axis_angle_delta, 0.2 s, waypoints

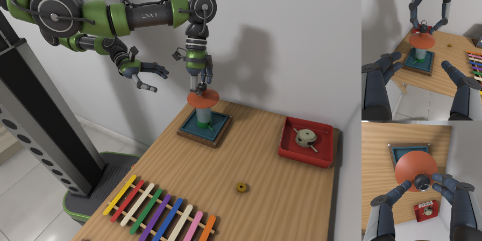R 676 43 207, 6 24 -97, 25 94 24, 42, tips 0 -30 145, 12 29 146, -12 29 146. L 511 64 207, 91 -10 -41, -11 -99 1, 82, tips 0 50 145, 12 -49 147, -12 -49 146. Base. Camera 789 -534 606, -25 69 -68, 97 23 -13

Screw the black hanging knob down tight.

right position: -0.1 0.0 0.0; rotation: -0.03 -0.02 1.00 14.5; gripper: 4.1; thumb: 0.0 0.0 0.0; index: 0.0 0.0 0.0; middle: 0.0 0.0 0.0
left position: 0.0 0.0 0.0; gripper: 8.2; thumb: 0.0 0.0 0.0; index: 0.0 0.0 0.0; middle: 0.0 0.0 0.0
